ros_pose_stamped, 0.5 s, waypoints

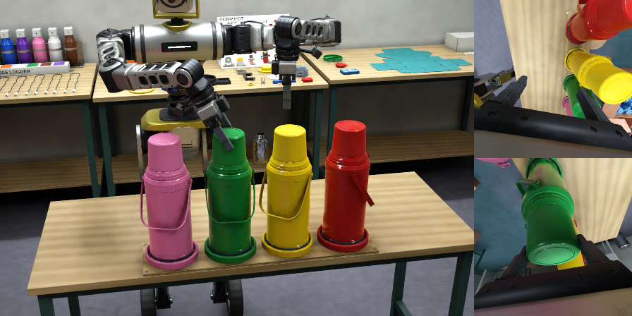R 575 101 356, 12 48 -87, -98 20 -2, 88. L 429 290 409, 0 0 -100, 97 -23 0, 97. Base. Camera 2056 -85 973, -90 13 -41, 14 99 -1
right_pose: {position: {x: 0.5753, y: 0.1012, z: 0.3556}, orientation: {x: -0.613, y: 0.749, z: 0.153, w: 0.202}}
right_gripper: {position: 0.0877}
left_pose: {position: {x: 0.4295, y: 0.2900, z: 0.4092}, orientation: {x: -0.783, y: -0.622, z: 0.000, w: 0.001}}
left_gripper: {position: 0.0967}
base: {forward: 0.0000, left: 0.0000, turn_left: 0.000}

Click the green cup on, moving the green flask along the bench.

right_pose: {position: {x: 0.5747, y: 0.1013, z: 0.3526}, orientation: {x: -0.613, y: 0.749, z: 0.150, w: 0.200}}
right_gripper: {position: 0.1067}
left_pose: {position: {x: 0.4291, y: 0.2900, z: 0.4091}, orientation: {x: -0.783, y: -0.622, z: -0.001, w: 0.001}}
